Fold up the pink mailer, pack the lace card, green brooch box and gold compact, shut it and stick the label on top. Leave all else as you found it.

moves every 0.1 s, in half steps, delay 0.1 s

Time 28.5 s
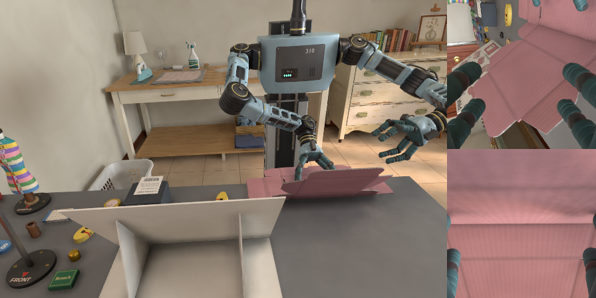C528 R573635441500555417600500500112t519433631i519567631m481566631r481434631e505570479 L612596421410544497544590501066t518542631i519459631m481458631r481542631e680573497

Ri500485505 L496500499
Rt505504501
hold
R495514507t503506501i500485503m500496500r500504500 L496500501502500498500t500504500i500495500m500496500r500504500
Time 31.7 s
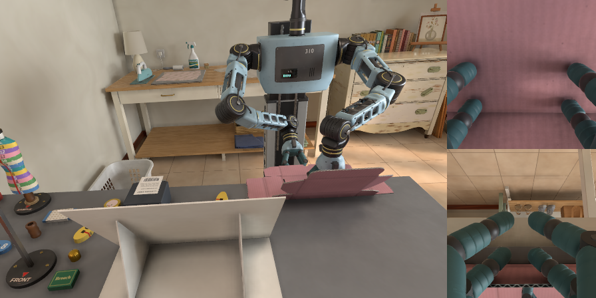C528 R564647472499562421600500499010t519487631i519513631m481514631r481482633e502583486 L579638431500600500600500499074t518546631i519455631m481455631r481546631e638569476

R500428476514500499500r500501499e470450481
R499430460524500500500r500502499 Li500498501
R498440445535500500500r500503499 Lt500501500
R500450433541500501500 Lm500497501
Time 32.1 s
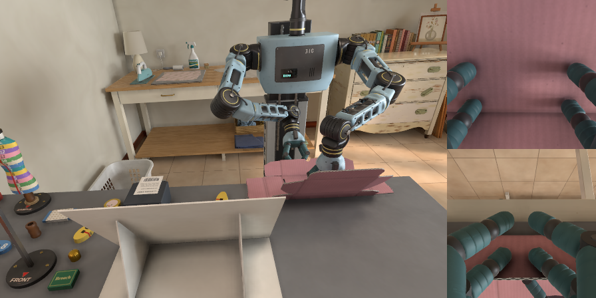C528 R564636468499571429600500499011t519486631i519513631m481514631r481483632e495573483 L579638431500600500600500499075t519545631i519454631m481455631r481545631e638569476

R500468425545500500500r500503499
R501484418546500497500r500504499
R502494435536500497500r500504499
R501498459r500504499
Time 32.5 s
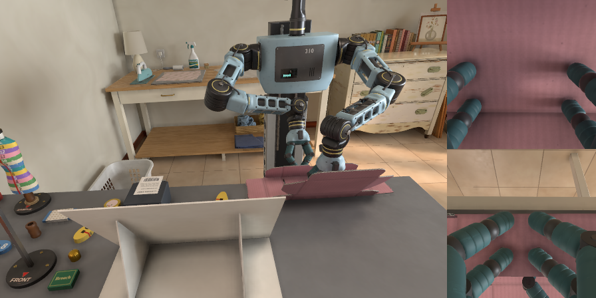C528 R563632458499584446600501499011t519486631i519513631m481514631r481485631e491567482 L579638431500600500600500500075t519545631i519454631m481454631r481546631e639569476

R490496492521498494500
R475492519527498491500
R460490538536496487500
R450492548540496486500r500499500 Lt500502501
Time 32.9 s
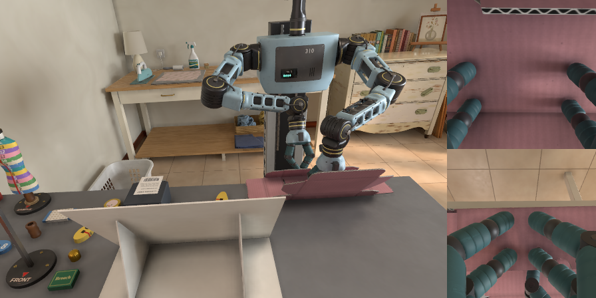C528 R562631457502591458600498500011t519486631i519513631m481514631r481488630e488565483 L579638431500600500600500500075t519545631i519454631m481454631r481546631e639569476

R437500556541494482500m500500501r500498501e413478555
R426508561539494479500e400478574
R409518556532494474500r500497501 Lm500497500
R397524546523494469500
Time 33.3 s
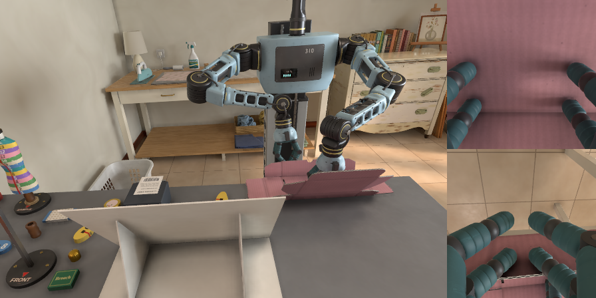C528 R552631466512597478599488502011t519486631i519513631m481514632r481487631e474561490 L579638431500600500600500500075t519545631i519454631m481454631r481546631e638569476

R384530532512496467500r500499500 Lr500499500
R379532519506496466500m500500499
R406526507501498475500
R443516502 Lt500502500i500497500
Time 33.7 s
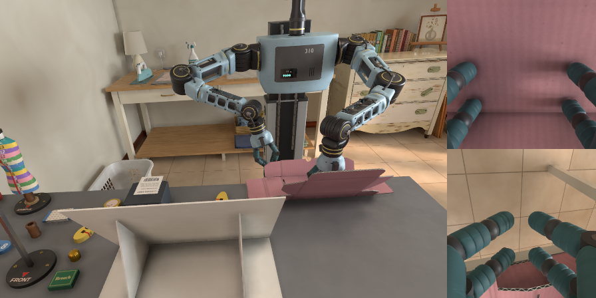C528 R534635471530594486595470503011t519486631i519513631m481514631r481486631e457558511 L579638431500600500600500500075t519545631i519455631m481454631r481546631e638569476

hold
hold
hold
hold
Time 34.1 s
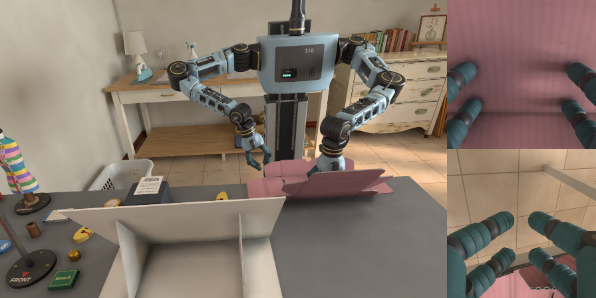C528 R529637471534593486594466504011t519486631i519513631m481514631r481486631e453556519 L579638431500600500600500500075t519545631i519454631m481454631r481546631e638569476

R499502472500498500500 Lm500497500
R498502443
R501500420
R508496413502498500500
R525492408506498501500e539504426
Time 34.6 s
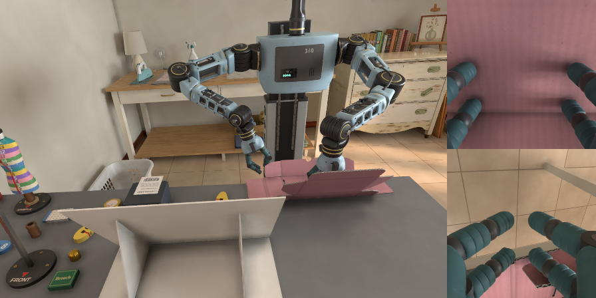C528 R529637463534593487594466504011t519486631i519513631m481514631r481486631e456557513 L579638431500600500600500500075t519546631i519455631m481454631r481546631e638569476

R544488408512498500500
R560488409512500500500 Lt499503499
R572488415
R584490437m500500501 L503520506
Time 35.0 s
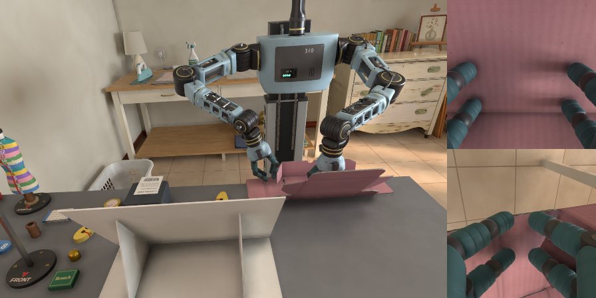C528 R536636449535594492594466503011t519486631i519513631m481514631r481486631e465559499 L579638431500600500600500500076t518546631i519455631m481454631r481546631e639569476

R589494467 Lt500501500
R580500505 Lt501498501
R562508535
R538510540500500500500i500502501e509500492 Lt501497501
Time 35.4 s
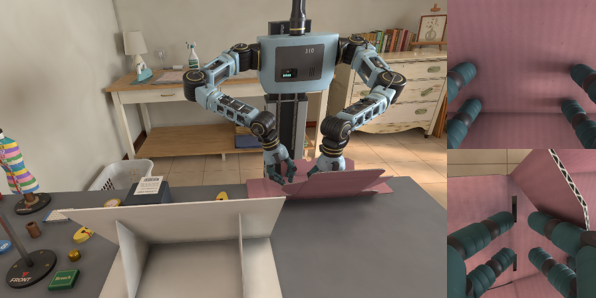C528 R549635444534594493594466503010t519486631i519513630m481514632r481486631e472561492 L579638431500600499600500500078t518548631i519454631m481454631r481545631e639569476

R514506522500500500500 Li500497501m500497500r500501501
R480494481498500500500m500500499
R449486446494500501500i500502501 Lt501497501
R415482435492500501500 Lt501496501
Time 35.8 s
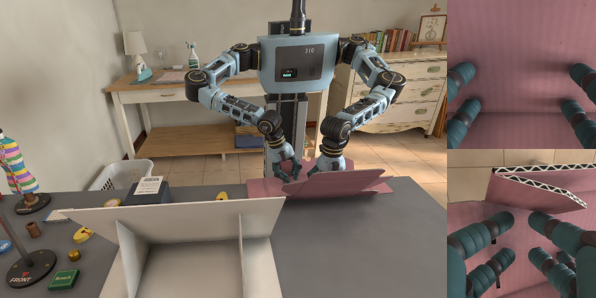C528 R550635446534594493594466503011t519486631i519514631m481514631r481486631e472560492 L579638431500600500600500499077t518547631i519454631m481453631r481545631e639569476

R391486439490500502500 Lt500498500i500500501m500501500r500499500
R383490442489500504500i500500499 Lt500495500i500507500m500508500r500493500
R384492436489502504500 Lt500491500i500514500m500515500r500487500
R400496421491502504500 Lt500488500i500518500m500518500r500483500
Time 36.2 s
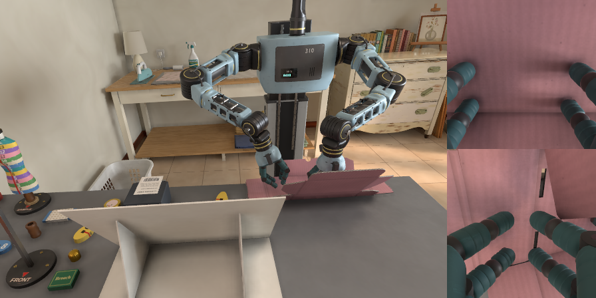C528 R534633436533593488594467505012t519486631i519515631m481514631r481486631e466558497 L579638431500600500600500499077t519547631i519454631m481453631r481545631e639569476

R419498405492502501500 Lt500490500i500514500m500514500r500487500
R448502388494500499500e543508457 Lt500495500i500508500m500508500r500494500
R477504378497498494500 Lt500501500i500503500m500501500r500499500
R506504391497498486500 Lt500502500i500501500m500499500r500502500
